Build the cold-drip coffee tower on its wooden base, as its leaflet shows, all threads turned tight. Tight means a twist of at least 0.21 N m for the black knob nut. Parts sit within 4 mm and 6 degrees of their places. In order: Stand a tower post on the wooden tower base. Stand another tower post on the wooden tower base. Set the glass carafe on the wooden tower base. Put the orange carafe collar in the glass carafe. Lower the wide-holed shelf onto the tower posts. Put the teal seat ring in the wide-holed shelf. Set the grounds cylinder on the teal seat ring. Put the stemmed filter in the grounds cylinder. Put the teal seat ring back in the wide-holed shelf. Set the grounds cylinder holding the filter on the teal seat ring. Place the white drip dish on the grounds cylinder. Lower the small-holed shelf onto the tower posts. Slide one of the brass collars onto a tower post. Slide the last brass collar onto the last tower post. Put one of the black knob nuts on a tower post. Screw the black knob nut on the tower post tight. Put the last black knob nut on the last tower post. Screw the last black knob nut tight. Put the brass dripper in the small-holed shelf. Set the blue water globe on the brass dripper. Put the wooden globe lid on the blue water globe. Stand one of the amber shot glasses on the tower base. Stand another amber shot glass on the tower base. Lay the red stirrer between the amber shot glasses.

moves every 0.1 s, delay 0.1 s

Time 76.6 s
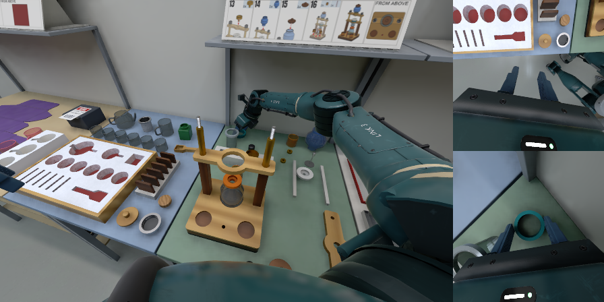C543 R515621413471591528571501570058e560549332 L399565298511598517585500447040e370524219 E477542

hold
hold
R500500500500500500490
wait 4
R500494500
R501486500500501500500
R504476498500504500500
R508469494500507500500
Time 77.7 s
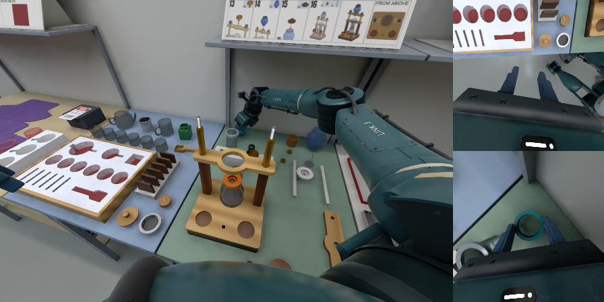C543 R516615412471591529573501569058e563545331 L399565298511598517585500447040e370524219 E477542

R518471486500508500500
R526478479500509500500
R530487472500509500500e543478484
R528492466499509500500e541480481
R520488460499510500500
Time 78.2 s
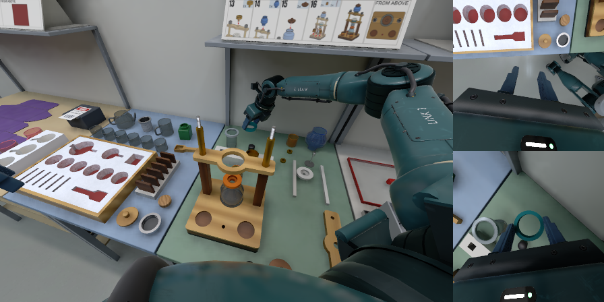C543 R529605400477591534583500556058e584533324 L399565298511598517585500447040e370524219 E477542

R509481455499510500500e535488478
R499476454499510500500e528495481
R493473456500510500500
R489471458500510500500
R486470459499510500500
